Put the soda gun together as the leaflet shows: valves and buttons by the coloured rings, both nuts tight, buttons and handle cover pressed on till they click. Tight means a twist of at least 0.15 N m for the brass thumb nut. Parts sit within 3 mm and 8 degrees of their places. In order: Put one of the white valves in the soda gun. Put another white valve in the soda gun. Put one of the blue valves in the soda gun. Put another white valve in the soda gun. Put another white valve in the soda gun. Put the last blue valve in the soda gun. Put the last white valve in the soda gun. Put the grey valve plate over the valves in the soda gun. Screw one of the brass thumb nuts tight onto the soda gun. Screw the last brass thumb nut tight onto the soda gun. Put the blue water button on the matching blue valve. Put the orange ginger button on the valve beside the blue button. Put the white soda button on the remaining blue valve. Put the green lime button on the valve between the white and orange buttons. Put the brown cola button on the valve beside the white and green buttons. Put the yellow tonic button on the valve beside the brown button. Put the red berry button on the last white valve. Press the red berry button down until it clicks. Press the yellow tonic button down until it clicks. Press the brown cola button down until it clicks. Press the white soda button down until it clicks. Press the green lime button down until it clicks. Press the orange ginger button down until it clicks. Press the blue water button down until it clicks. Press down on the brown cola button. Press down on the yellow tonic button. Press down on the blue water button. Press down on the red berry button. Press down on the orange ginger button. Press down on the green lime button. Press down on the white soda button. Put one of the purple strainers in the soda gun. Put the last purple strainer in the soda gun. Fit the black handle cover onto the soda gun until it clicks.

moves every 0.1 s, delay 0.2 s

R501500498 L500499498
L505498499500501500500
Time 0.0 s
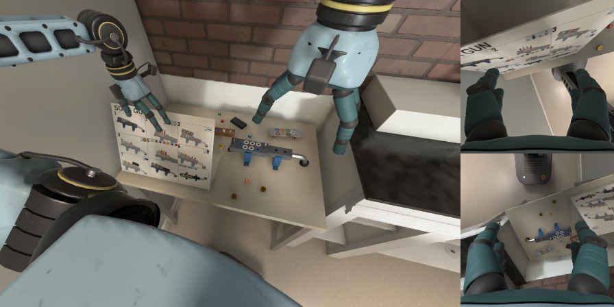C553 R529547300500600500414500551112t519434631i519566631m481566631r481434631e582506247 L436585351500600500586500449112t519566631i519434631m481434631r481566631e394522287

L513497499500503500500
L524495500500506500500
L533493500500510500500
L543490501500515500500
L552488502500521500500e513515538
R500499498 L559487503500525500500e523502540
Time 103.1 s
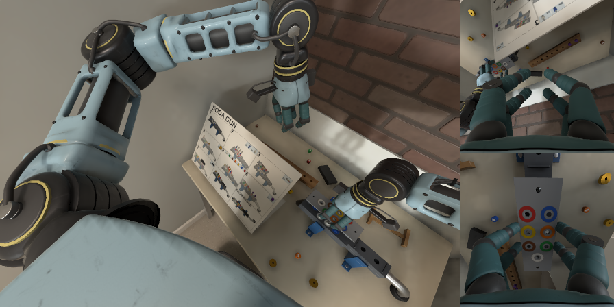C553 R581630289500600500422500437051t519468631i519534631m481534631r481467631e617546228 L539573331527596504484500599019t519518631i519482631m481483631r481517631e449535332

R499512499
R499511499
R500508499
R500505499
hold
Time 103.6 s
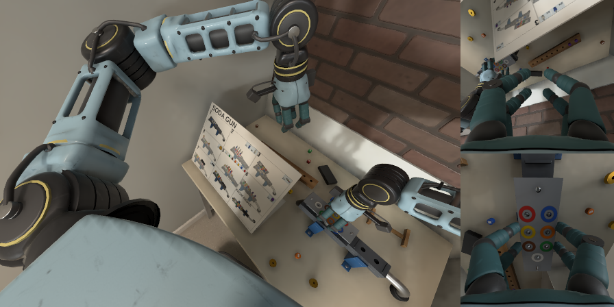C553 R581635289500600500422500437051t519468631i519534631m481534631r481467631e616548229 L539573331527596504484500599019t519518631i519482631m481483631r481517631e449535332

hold
R499500499
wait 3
Rt500510498i500484497m500484497r500515497
Rt500503499i500495499m500495499r500505499
Rt500499500i500501500m500501500r500499500
Rt500497500i500503500m500503500r500497500
Rt500495500i500505500m500505500r500495500
Rt500490500i500509500m500509500r500490500
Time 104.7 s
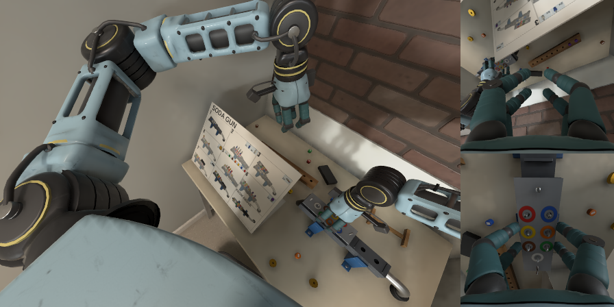C553 R581637289500600500422500437053t519467630i519536631m481535631r481466631e616549229 L539573331527596504484500599019t519518631i519482631m481483631r481517631e449535332

Ri500506500m500507500r500492500
Rt500495500m500504500r500495500
hold
hold
R499499500
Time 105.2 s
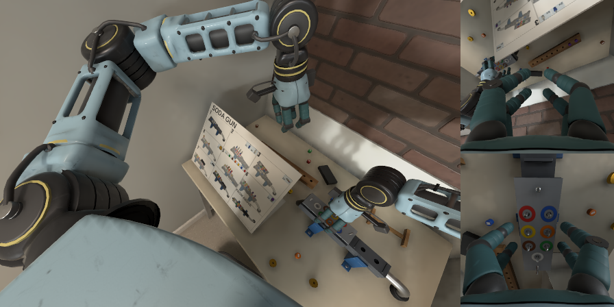C553 R581637289500600500422500437070t519457631i519543631m481543631r481458631e616549229 L539573331527596504484500599019t519518631i519482631m481483631r481517631e449535332

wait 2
R499499499
R499497499
R499489499
R499479499
R500472499
R500471499
R499478499
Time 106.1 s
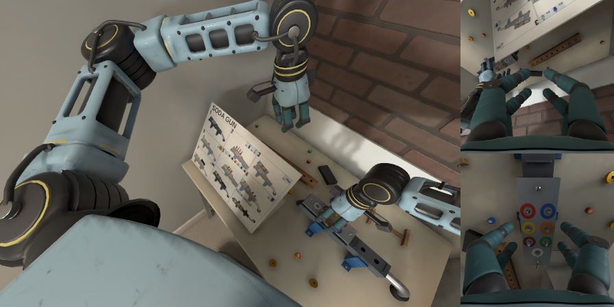C553 R581633289500600500422500437070t519457631i519543631m481543631r481457631e617548229 L539573331527596504484500599019t519518631i519482631m481483631r481517631e449535332

R499487499
hold
hold
hold
hold
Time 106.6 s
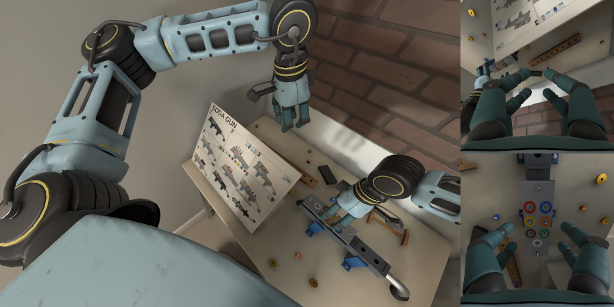C553 R581627289500600500422500437070t519457631i519543631m481543631r481457631e617545227 L539573331527596504484500599019t519518631i519482631m481483631r481517631e449535332

hold
R493500495501497500500t500513501i500488500m500489500r500512500
R486500491501494501500
R477501485502489502500t500512500i500488500m500488500r500512500e501498497
R469502481503483503500t500507500i500489500m500488500r500511500
R462504476504476504500t500506500i500495500m500495500r500505500
R457506472504470506500t500505500i500495500m500494500r500506500
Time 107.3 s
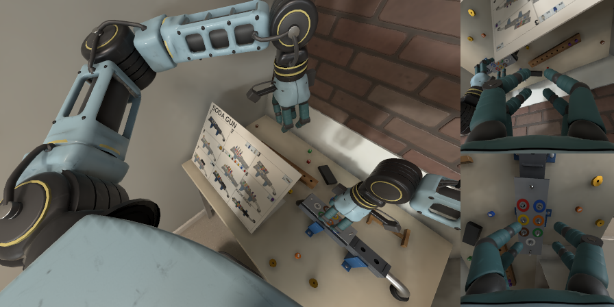C553 R577627287499600501427500432046t519470631i519532631m481532631r481468631e617545226 L539573331527596504484500599019t519518631i519482631m481483631r481517631e449535332

R454509469504464508500t500504499i500494499m500494499r500506499
R453513468504460509500t500510497i500484496m500483496r500517496
R454516468504457511500t500501500i500498500m500499500r500501500e499512503
R455519468503455511500t500498501e498511508
R457521468501455512500
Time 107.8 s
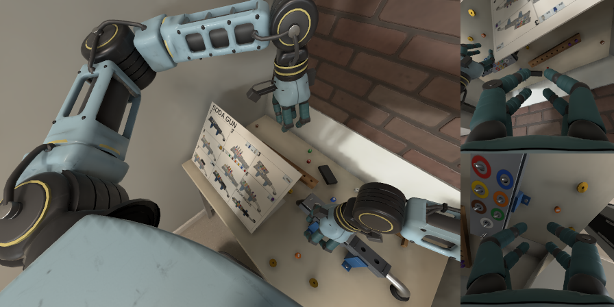C553 R562629277491599505458500409029t519477630i519522630m481522631r481478631e618547225 L539573331527596504484500599019t519518631i519482631m481483631r481517631e449535332

R458523469500455511500i500504501
R460523470499459511500
R462522472498462510500i500501500
R465520475498469508500
R469518478498475506500
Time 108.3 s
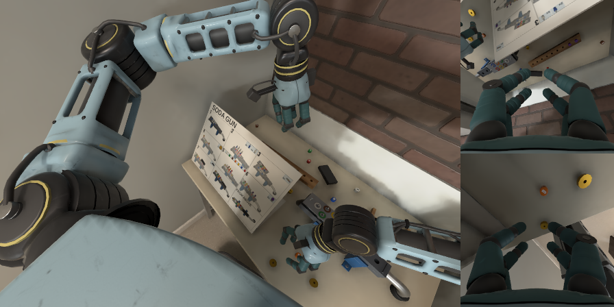C553 R545637266476597496516500401032t519476631i519524631m481524631r481476631e616552230 L539573331527596504484500599019t519518631i519482631m481483631r481517631e449535332

R474515482498482504500
R479512486499487503500
R486508490499492502500
hold
hold
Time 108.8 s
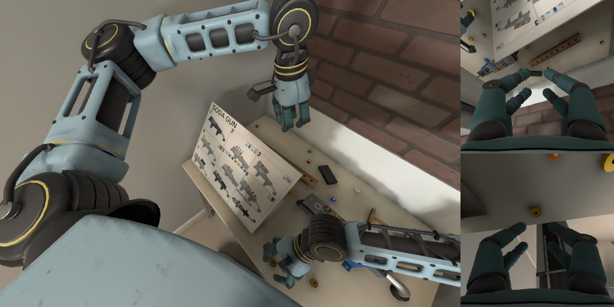C553 R532645257471594483549500413033t519476631i519524631m481524631r481476631e612558239 L539573331527596504484500599019t519518631i519482631m481483631r481517631e449535332

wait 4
R500500500
R501500500
hold
hold
hold
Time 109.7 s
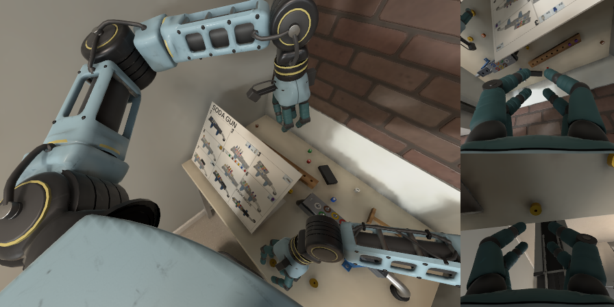C553 R531646256471594483551500414033t519476631i519524631m481524631r481476631e611560241 L539573331527596504484500599019t519518631i519482631m481483631r481517631e449535332

hold
R499510500
R499520500
R498527500
R499527500e493514506
R499523500e495510505
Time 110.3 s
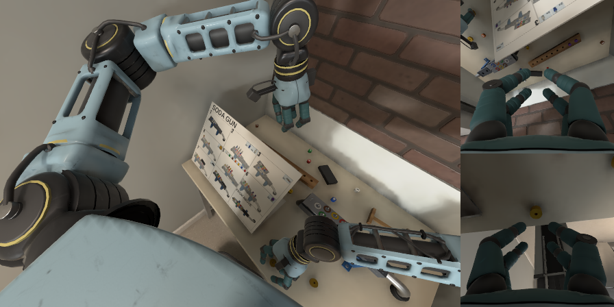C553 R531649257471594482551500414033t519476631i519524631m481524631r481476631e610561241 L539573331527596504484500599019t519518631i519482631m481483631r481517631e449535332

R500517499
R500511499
hold
hold
hold
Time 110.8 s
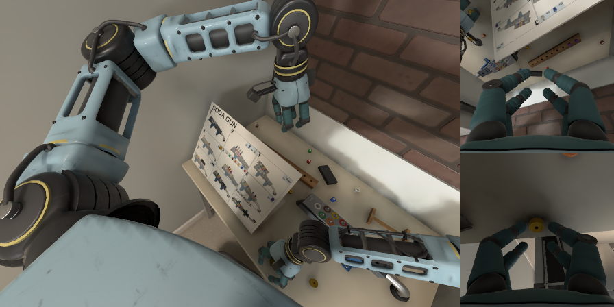C553 R531657257471594482551500414033t519476631i519524631m481524631r481476631e608565243 L539573331527596504484500599019t519518631i519482631m481483631r481517631e449535332

hold
Rt500506500i500495500m500494500r500505500
hold
Ri500495500r500505500
Rt500506500i500495500m500494500r500505500
Rt500506500i500495500m500494500r500505500
Rt500506500i500495500m500494500r500505500
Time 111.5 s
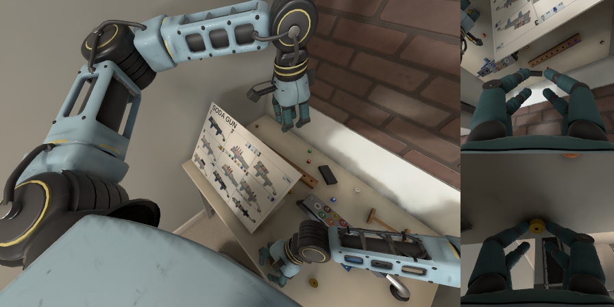C553 R531657257471594483551500414023t519481631i519520631m481519631r481480631e608566243 L539573331527596504484500599019t519518631i519482631m481483631r481517631e449535332

Rt500500499i500500499m500494500r500505500
Rt500499499i500500499m500494500r500505500
Rm500494500r500505500
R499500499m500494500r500505500
Rm500495500r500505500
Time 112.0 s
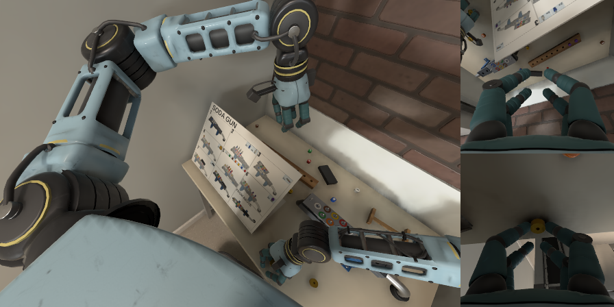C553 R531657257471594483551500414020t519483631i519519631m481511631r481487631e608566243 L539573331527596504484500599019t519518631i519482631m481483631r481517631e449535332

Rr500505500
Rt500502500i500498500m500497499r500502499
Rt500505498i500493498m500493496r500507496
Rt500508497i500488496m500489494r500511494
Rm500489494
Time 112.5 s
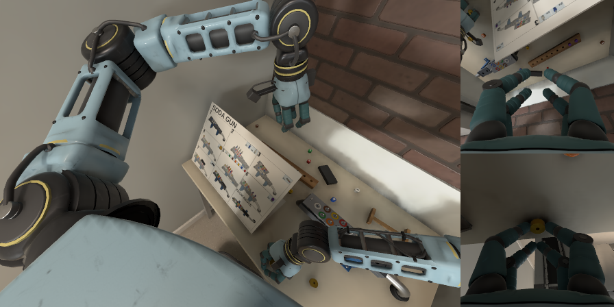C553 R531657257471594483551500414020t519483631i519519631m481506632r481492631e608566243 L539573331527596504484500599019t519518631i519482631m481483631r481517631e449535332

Rt500504499i500493498m500493497r500506497
Rt500502500i500495499m500495498r500505498
hold
Rt500503499
hold
